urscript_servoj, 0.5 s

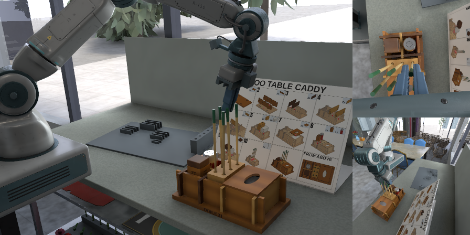R joints 26 47 -42 80 38 83 15, 435 -393 1059, -1 31 -95, 100 3 0, 7. Torso joints 598. Base. Camera -325 -913 1345, 69 65 -32, 66 -75 -7
servoj([0.4496, 0.8232, -0.7386, 1.3893, 0.6566, 1.4530, 0.2594])
rq_move(239)
set_torso([0.598])
set_base([0.000, 0.000, 0.0000])

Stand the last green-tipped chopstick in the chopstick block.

servoj([0.4500, 0.8245, -0.7379, 1.3890, 0.6572, 1.4518, 0.2593])
rq_move(199)
set_base([0.000, 0.000, -0.0003])
